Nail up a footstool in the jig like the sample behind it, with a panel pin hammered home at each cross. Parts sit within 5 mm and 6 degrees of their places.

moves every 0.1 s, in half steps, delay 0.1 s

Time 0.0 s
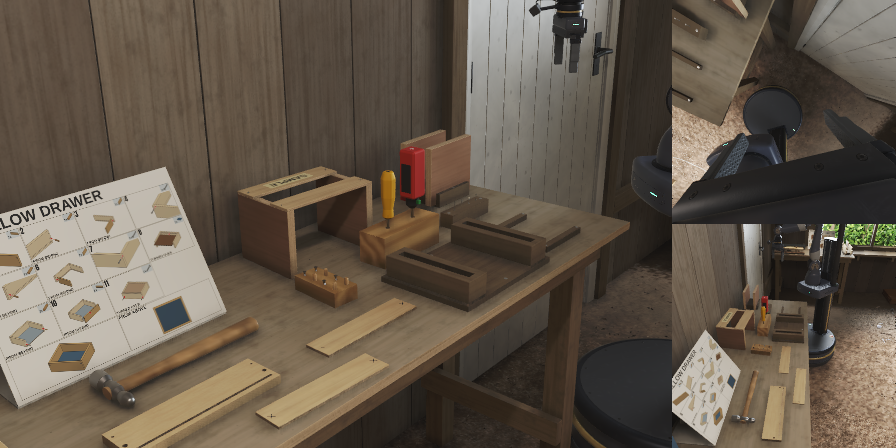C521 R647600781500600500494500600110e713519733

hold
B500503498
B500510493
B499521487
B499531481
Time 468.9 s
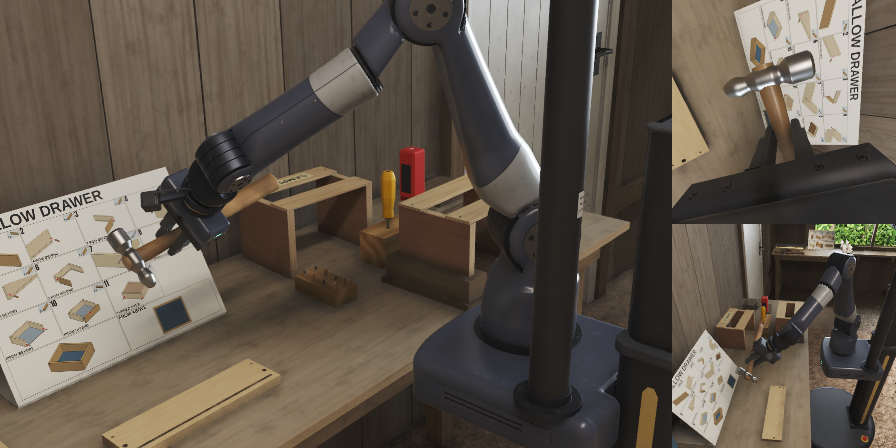C521 R431620548448570548441429539023e531529528

hold
hold
hold
R495524497
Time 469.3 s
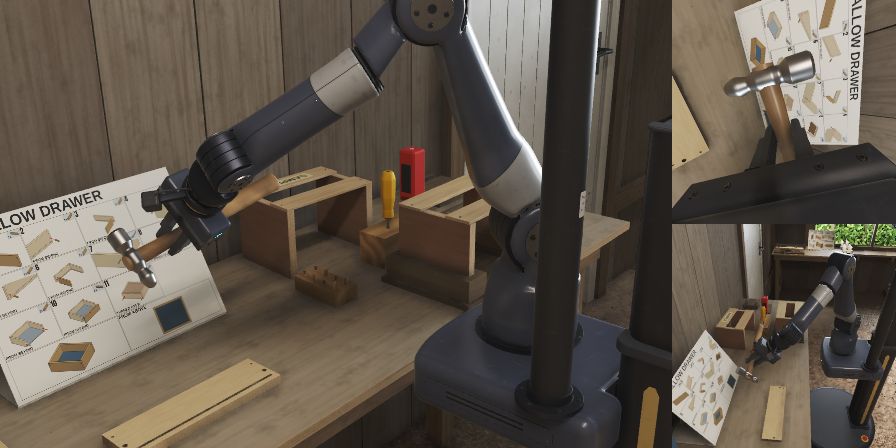C521 R431620548448570548441429539023e530529527

R484552492499500502500
R477568489
R478572490497498501500
R478576490496498503500
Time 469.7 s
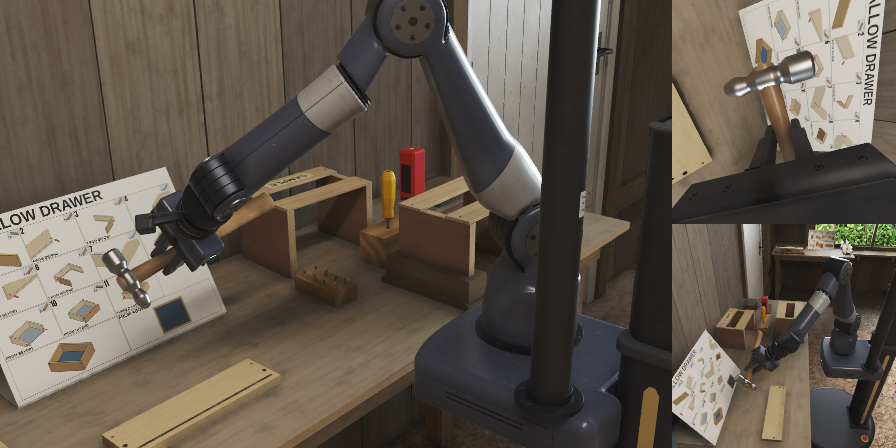C521 R427630547448570548442429540023e522533526

R476574491
R477576489
R477576489497500501500
R478572490495500502500
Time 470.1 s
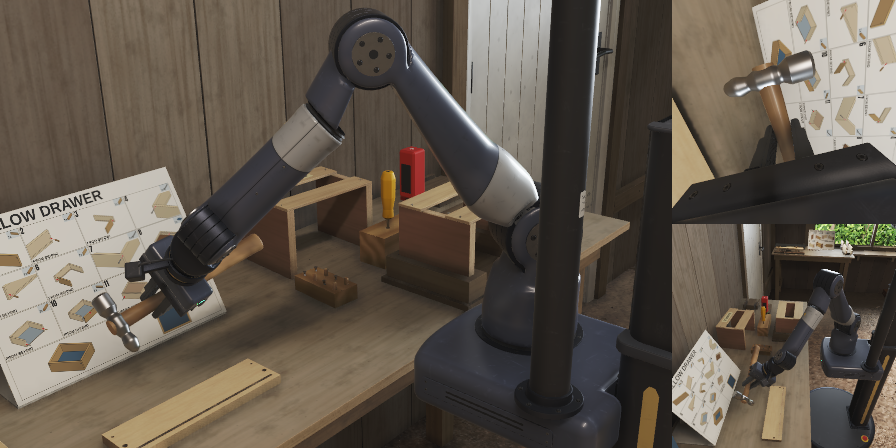C521 R421650544447571547442429540023e507546524

R482566491494500499500
R492556494485500495500
R500542496478502490500
R503528499474504485500
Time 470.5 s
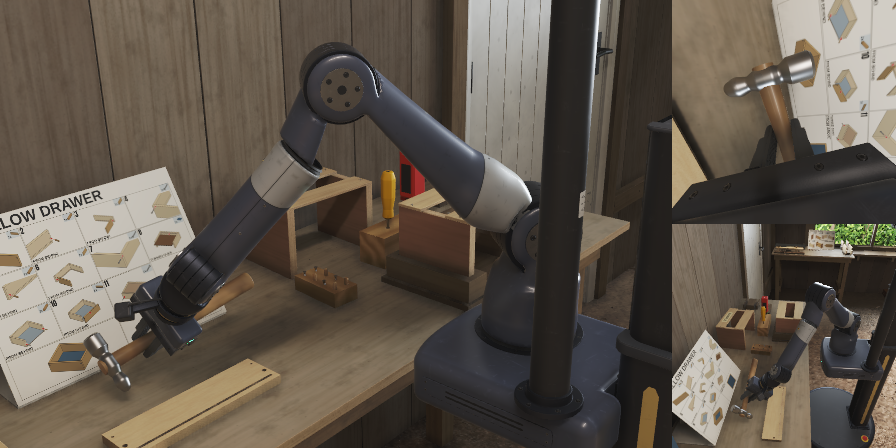C521 R417664542449575542440434545023e501553524

R505522498473502483500
R505516498471502482500
R504512497471504482500
R504512497471502482500
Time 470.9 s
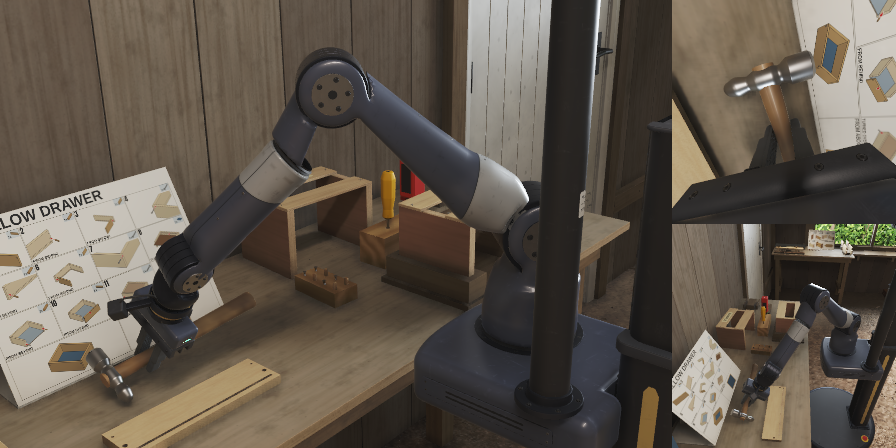C521 R418670542461588527434453558023e498555529

R504512495472502480500
R504510495472502480500
R504510497472500480500
R505510498473500483500
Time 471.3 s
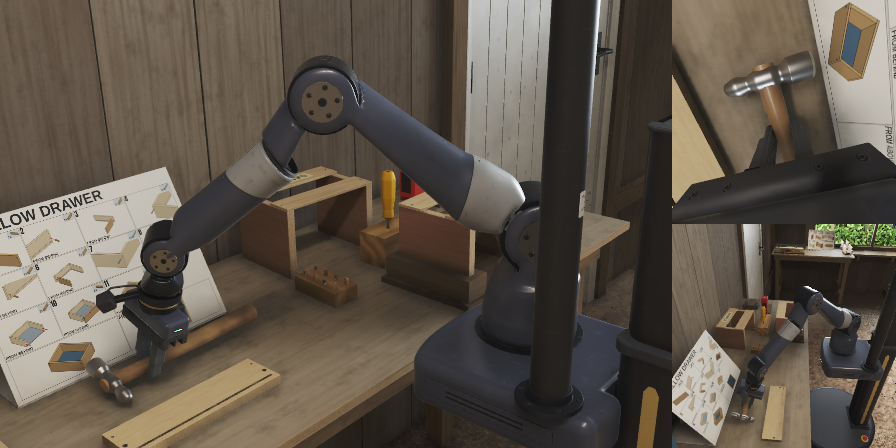C521 R418673541476597508429477567023e496560535

R504508497476502484500
R504504497485502490500
R504504497491500496500
hold
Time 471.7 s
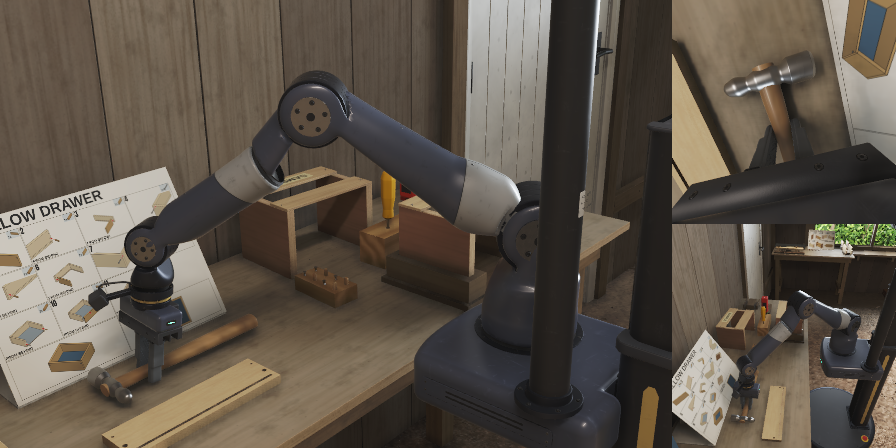C521 R418676541488599492428497569023e492565540

R502498501497500501500
hold
hold
R502494501500500500500
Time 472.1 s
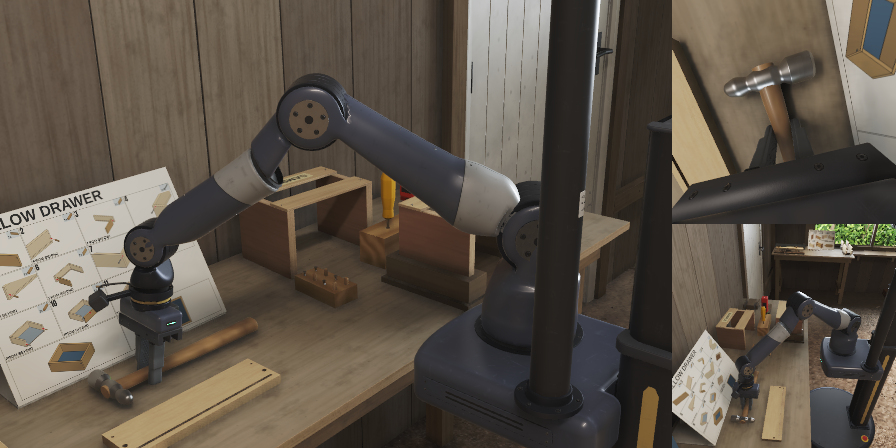C521 R419677541489599489427499569023e492566540

hold
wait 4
R504494500
hold
R504494502
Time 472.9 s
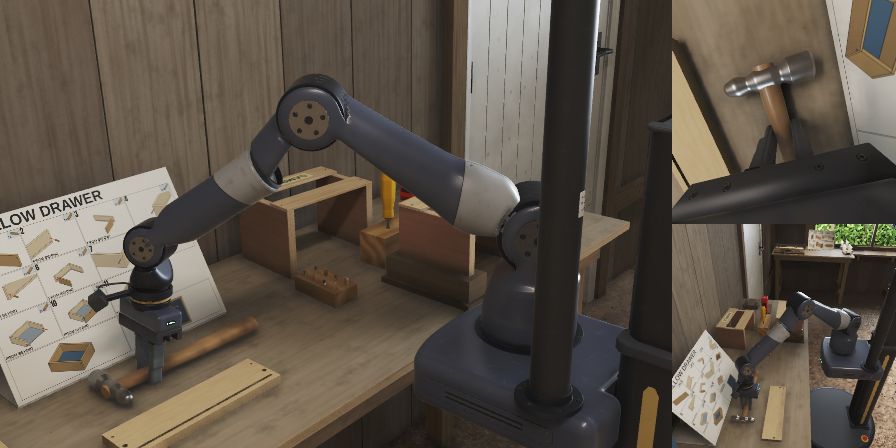C521 R419677541489599490427499569023e492566540

hold
hold
R503498499500500500524
hold
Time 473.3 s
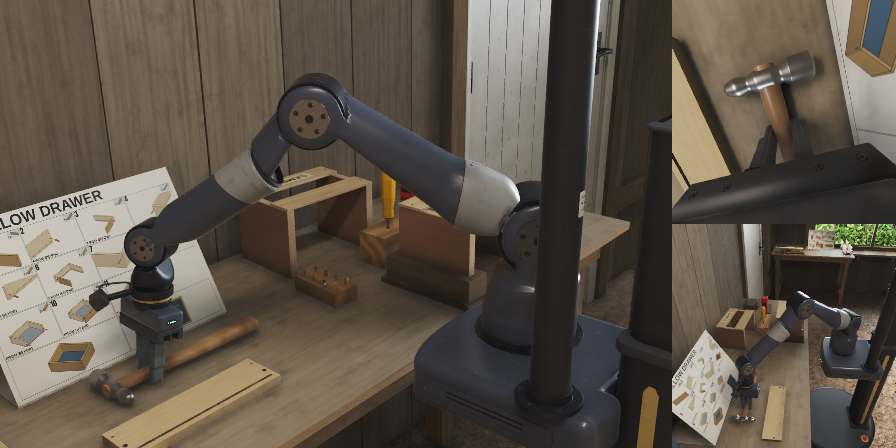C521 R419677541489599490427499569023e492566540

hold
hold
R502500501
hold
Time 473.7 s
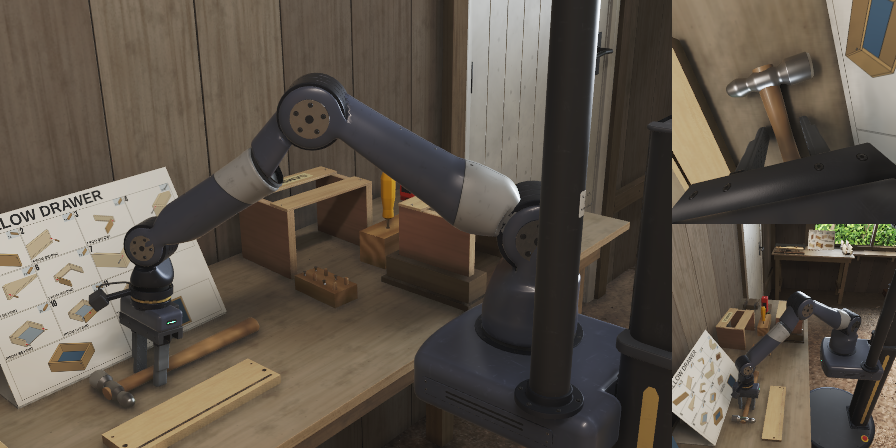C521 R419677541489599490427499569047e492566540

hold
hold
R503474499
R503452499
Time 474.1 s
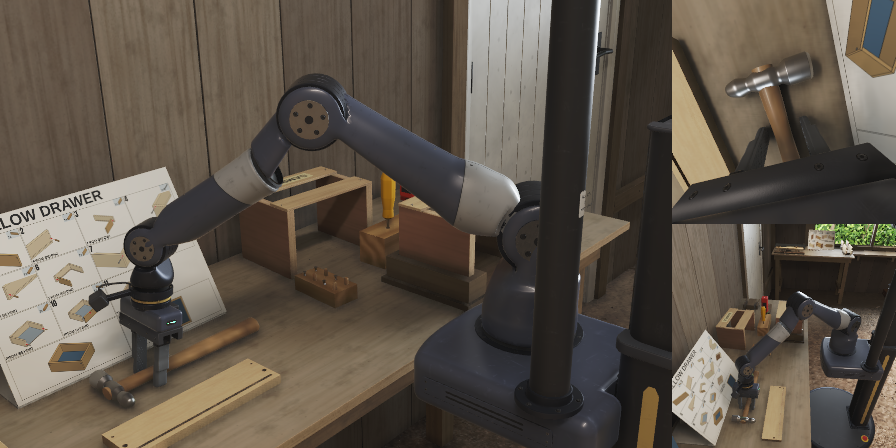C521 R419677541490599490427500569047e492566540

R504436500
R506430496
R511418492
R518412486
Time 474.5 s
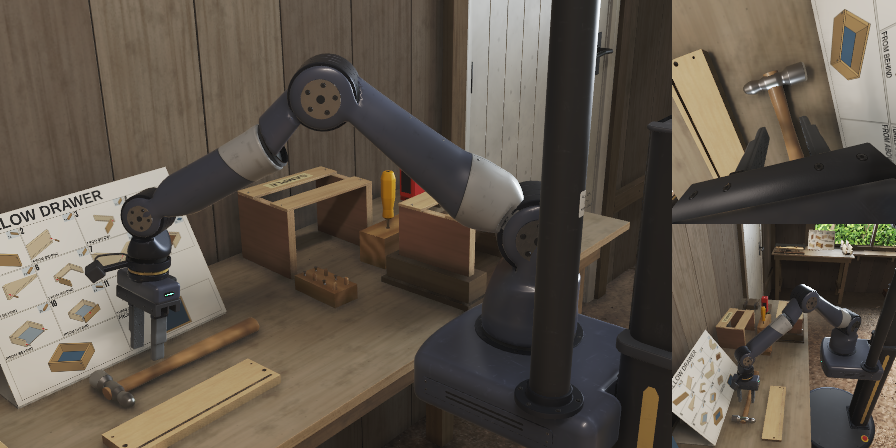C521 R419662540489599490427499569047e496559540

R521408483
R519410483
R518422486
R514438489
